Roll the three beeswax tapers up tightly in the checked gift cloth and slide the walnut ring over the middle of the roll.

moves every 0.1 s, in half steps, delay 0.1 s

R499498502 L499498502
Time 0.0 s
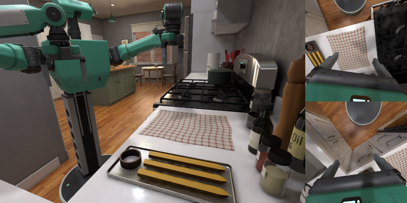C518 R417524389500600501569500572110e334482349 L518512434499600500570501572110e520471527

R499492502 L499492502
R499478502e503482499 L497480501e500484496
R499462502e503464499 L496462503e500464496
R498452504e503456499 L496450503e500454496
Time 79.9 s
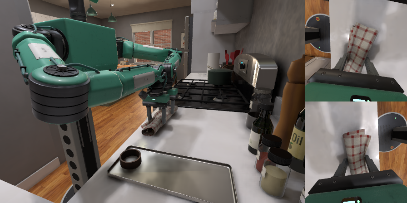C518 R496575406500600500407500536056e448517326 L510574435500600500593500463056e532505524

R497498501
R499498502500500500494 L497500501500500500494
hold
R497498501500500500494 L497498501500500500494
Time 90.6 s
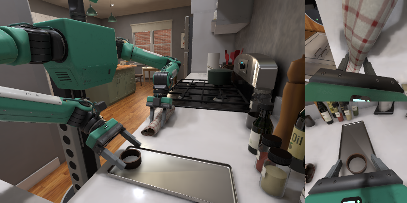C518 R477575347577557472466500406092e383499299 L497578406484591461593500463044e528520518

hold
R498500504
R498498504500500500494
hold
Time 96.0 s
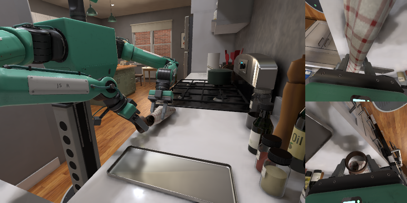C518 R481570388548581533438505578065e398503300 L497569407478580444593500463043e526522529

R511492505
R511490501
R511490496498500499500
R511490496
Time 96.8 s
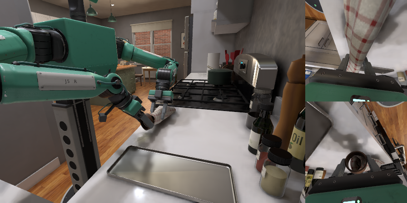C518 R486567388550580532440505580065e402502301 L497569407478580444593500463043e526522529

hold
R502496505505480498500
R506492505508462497500
R510490503507456499500
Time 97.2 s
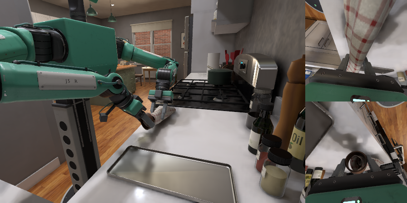C518 R487567389548580536436504577065e402500300 L497569407478580444593500463043e526522529

R509492504502458501500
R507492508496460504500
R504494511489464508500
R504498513485474508500
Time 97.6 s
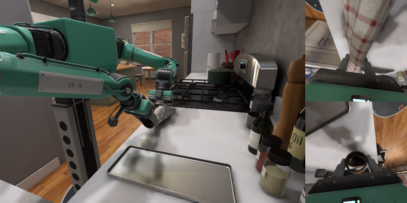C518 R489566389530580551414500550065e408494301 L497569407478580444593500463043e526522529

R504500515485486508500
R503502517485490508500e553486515
R504502515486492506500e552482517
R504500511491494504500e531490509
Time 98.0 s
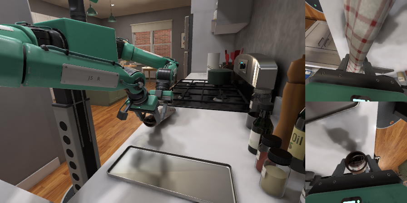C518 R490566392520587545408500540065e418491304 L497569407478580444593500463043e527522529

R500498504
hold
hold
hold
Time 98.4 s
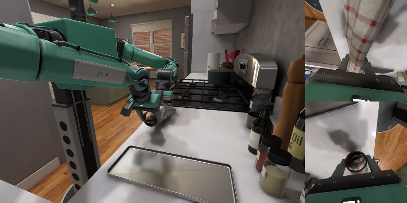C518 R490566393518588543408500538065e420491304 L497569407478580444593500463043e527522529

hold
R497500496504510496500
R494500490511518492500
R489500486513522491500
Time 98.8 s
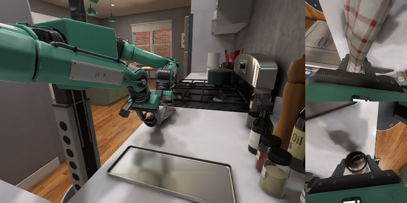C518 R490566392521587544410501543065e418491304 L498569407478580444593500463043e527522529

R491500487513522491500
R492502489508532493500
R490502493503542495500
R489502495498548495500
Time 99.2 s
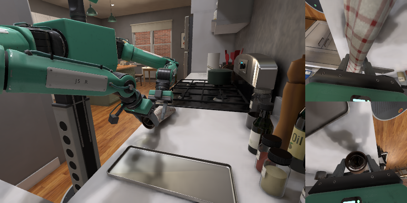C518 R489567389536582544421502561065e408494301 L497569407478580444593500463043e527522529

R491500496497546496500
R495498497499530497500
R498498499501514498500
R499500502
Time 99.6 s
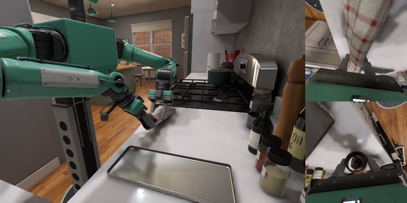C518 R487567388549581532440505580065e404500301 L497569407478580444593500463043e527522529

hold
hold
hold
R500496504490500506500
R502494505483500512500
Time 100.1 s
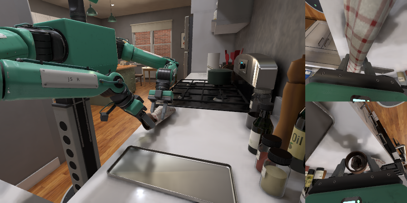C518 R487567388549581532441505580065e404500301 L497569407478580444593500463043e527522529

R504494506482496513500
R504496504484490514500
R505498503488482514500e542472510
R506500501492476512500
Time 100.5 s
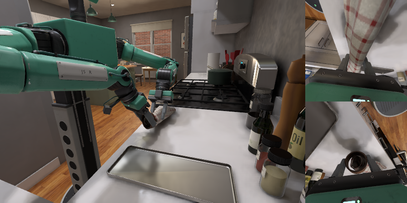C518 R488567389540588523437508577065e413497303 L497569407478580444593500463043e527522529

R507502499496470509500
R506504501499466506500
R508502502504466504500
R506502505507466504500
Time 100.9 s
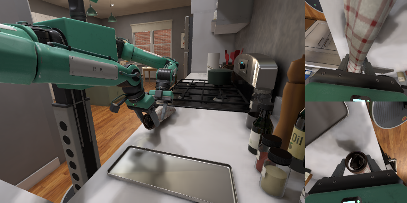C518 R490567388528592527422506562065e418492304 L497569407478580444593500463043e526522529

R504500509505470503500
R504500511503474504500
R500500509501484503500e517498506
R499500506e510494503
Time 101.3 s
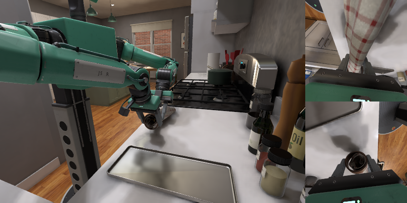C518 R491568390518591537410501543065e420492305 L497569407478580444593500463043e526522529

R499498502500498500500
hold
hold
hold
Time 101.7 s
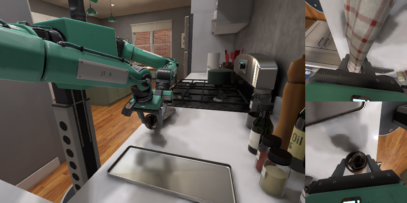C518 R492568390516591537408500540065e421491305 L497569407478580444593500463043e526522529

R497498510500498500500
R495496518500494500500
R498494521
R500494522
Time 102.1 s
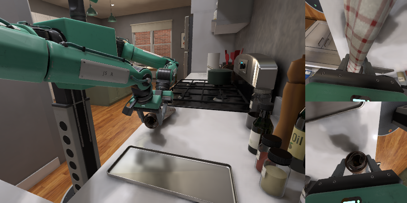C518 R491568392515591538407500538065e422491305 L497569407478580444593500463043e526522529

R500496522500498500500
R502498523
R504500522
R505502521
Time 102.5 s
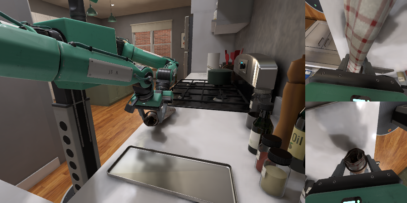C518 R492568397515591538407500537065e426492307 L497569407478580444593500463043e526522529

R502500514
hold
hold
hold
hold
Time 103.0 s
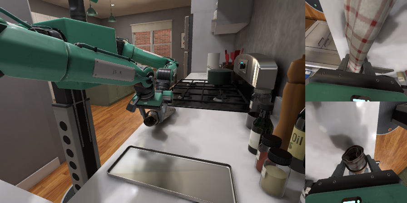C518 R493568399515591538407500537065e428492308 L497569407478580444593500463043e526522529

hold
R500500500
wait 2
R497498501
hold
R498498504
R503502513
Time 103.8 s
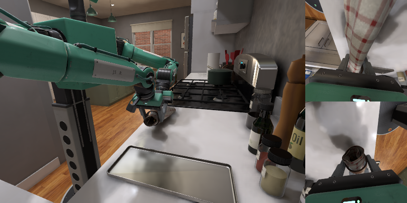C518 R493568398515591538407500537065e428492308 L497569407478580444593500463043e526522529

R505506521 L497502501
R505512516509500496500 L497510501505500498500
R501516507520500492500 L498516499512500495500
R498520499523500489500 L496520496514500494500
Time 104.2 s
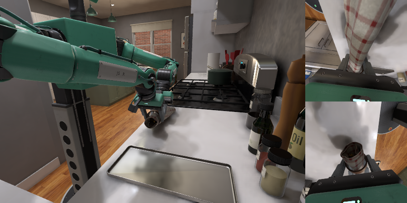C518 R494570401516590540407500537065e430494309 L497570407478581446593501463043e527522528

R497520496522500491500 L495520497514500494500
R498516499514500494500 L496518500512500495500
R499512502505500498517e495506497 L497516501509500496533
hold
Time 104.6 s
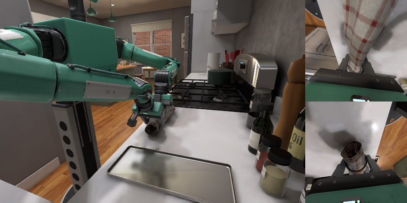C518 R494575401521582553407500536065e423501306 L497575406482588455593500463043e528521521

hold
hold
R496498498 L497496501500500500509
R492500485495502502500 L497486496497500501500
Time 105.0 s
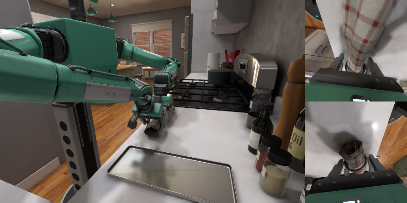C518 R494575401520582553407499536082e423500307 L497576406482588456593500463076e528522521

R488504471487502504500 L495476493496500500505
R488506467481500506500 L494476490496500500500
R489508468480500508494 L492484485496500503500
R489514472478500509500 L490498479
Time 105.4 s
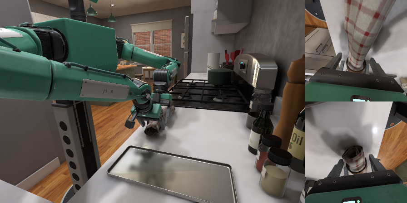C518 R492576395518588545407500537080e422498306 L496572404482587454593500463090e528521520

R491516478478500509500 L489508477
R495510488486500506500 L492506485
R497502496494500504500
hold
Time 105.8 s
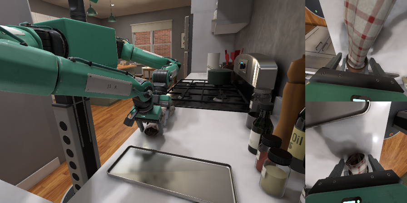C518 R491579390513593534407500537076e425496307 L495573400481587454593501463090e528522516

R498498504500500500494 L498498504498500499494
hold
R497498501500500500494 L499500502500500500494
hold
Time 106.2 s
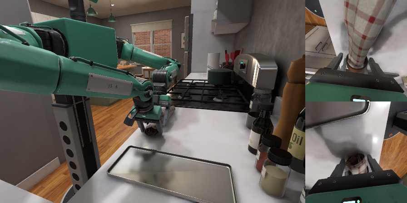C518 R490579390513593534407499537070e425496307 L494573400481586453593500463084e528522516

R499498502498500499494 L497498501500500500494
hold
R498498504500500500494 L499498502500500500494
L499498502
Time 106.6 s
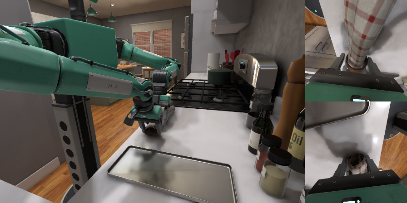C518 R491579390513594533407500537058e425496307 L494573400481586453593500463072e528522516

R499498502500500500494 L499498502501500498494
hold
R499498502500500500494
L499498502500500500504
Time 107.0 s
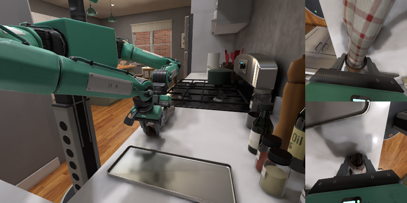C518 R491579390513593533407500537046e425496307 L494573400482587454593500463065e528522516

R497498501500500500494
hold
R499500502500500500494
hold
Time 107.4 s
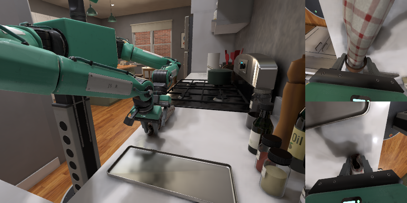C518 R490579390513593533407499537034e425496307 L495573400482587454593500463065e528522516

R499498502500500500494
hold
R498498504498500499494
hold
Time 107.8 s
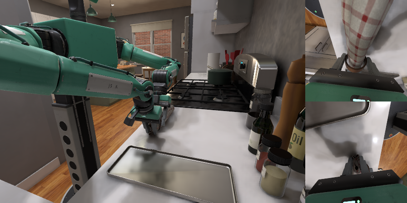C518 R491579390513593533407499537022e425496307 L495573400482587454593500463065e528522516

R497498501500500500494
hold
R499500502500500500497
hold
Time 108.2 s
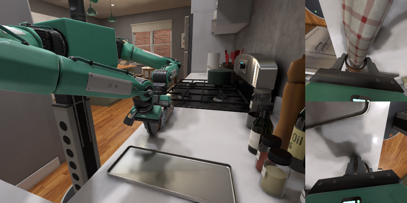C518 R490579390513593533407500537011e425496307 L494573400482587454593500463065e528522516

R499498502500500500497
hold
hold
hold
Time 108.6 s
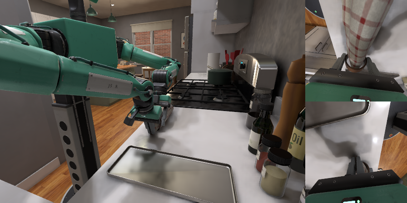C518 R490579390513593533407499537005e425496307 L494573400482587454593500463065e528522516

hold
R499500502500500500504
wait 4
L501498512e503492508
L506496523
R498498504 L512496535
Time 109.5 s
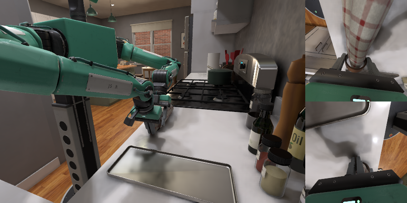C518 R491579390513593534407499537005e425496307 L495573402482587454593500463065e528521518

L513496540
L514498543
L514498543
L516498544
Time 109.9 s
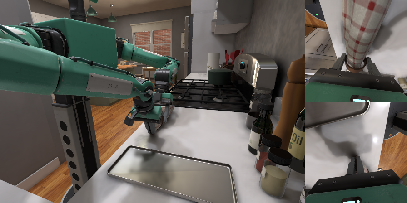C518 R491579391513593533407499537005e425496307 L498573409482587454593500463065e528520525

L516496544
L514498543
L513498540
L511500532
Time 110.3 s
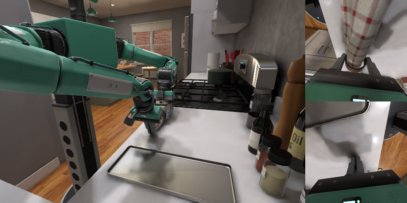C518 R491579391513593534407499537005e425496307 L502573418482587454593500463065e527519535

L508500524
hold
L499498506
hold
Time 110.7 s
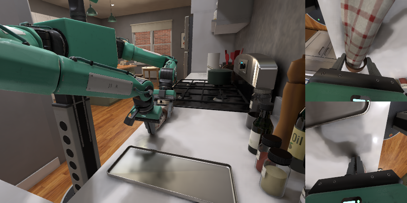C518 R491579391513593533407499537005e425496307 L503573422482587454593500463065e525518540

hold
hold
R497498501498500499540 L497498501499500502521
R497498501500500500540
R497500501500500500540 L499498502500500500500
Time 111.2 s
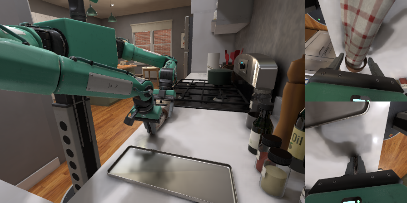C518 R490579391513593533407500537033e425496307 L503573422481586453593501463086e525518540

R500500500500500500529
R499498502
hold
R496494500500500500506 L498494504
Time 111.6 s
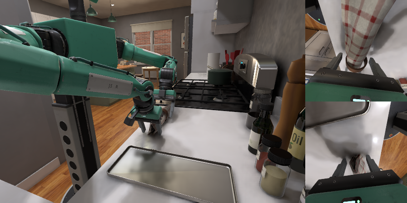C518 R491579390513593533407499537062e425496307 L503573422481587454593500463086e525518540

R491474487498500499500e491478496 L501474512500500500503
R487452473497500501506e475468487 L506450523500500500504
R485440463495500502500e471464487 L515438537505500498500
R483438458489500504505 L521438551512500495500
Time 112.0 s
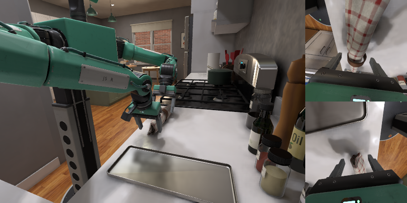C518 R489572386512594532407499537074e422492305 L505566426481587454593500463090e525515543

R483434449483500507500 L535440573523500489500e503436533
R483432444478500509506 L544442594534500486500e502430532
R485430441474500512500 L549442603539500484500e500428531
R485430441474500512505 L548444605541500485500
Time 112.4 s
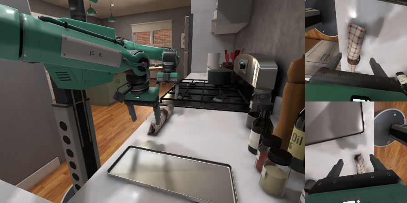C518 R486558375508598519407500537085e416483303 L513554442489595471593500463090e526502550

R485430441474500512500 L549444603539500484500
R484438447475500510500 L545446592536500487500
R490458466484500505500 L528464561524500492500
R495482484492500503500 L512484529513500496500
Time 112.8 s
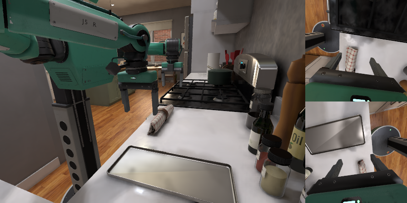C518 R483545363500600502407500537090e413474303 L522543462499600497593500463090e524491557

R498496495
hold
hold
hold
